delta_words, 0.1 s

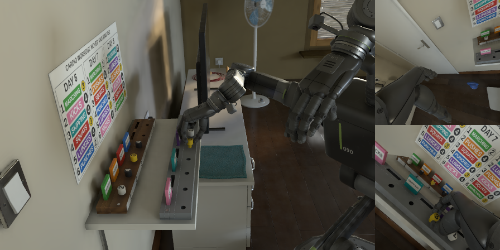R -30 587 1023, -26 96 -3, -96 -26 -11, 18, tips 15 28 124, 24 60 125, 7 61 125, -10 40 66, -21 39 60. L 224 322 596, 0 100 0, 85 0 52, 96, tips 15 12 123, 21 -106 124, 4 -106 125, -13 -107 122, -28 -104 102. Base. Camera 1501, -3 46 89, 100 7 0

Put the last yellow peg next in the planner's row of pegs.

R up 37 tipaway 0 close 18t502517495i499492497m500495497r500500497l501500497 L right 0 tipaway 0 B500500500
